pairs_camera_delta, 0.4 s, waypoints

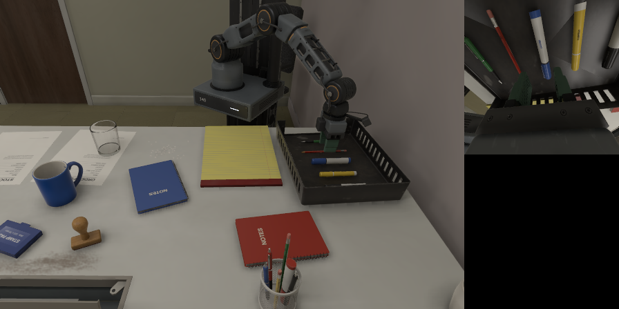R 317 -34 1012, -1 82 57, 4 57 -82, 41. Camera 629, 0 -82 -57

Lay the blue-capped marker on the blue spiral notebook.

position x=+1 y=+7 z=+5 rotation rx=+0.3 ry=-1.2 rz=-0.5
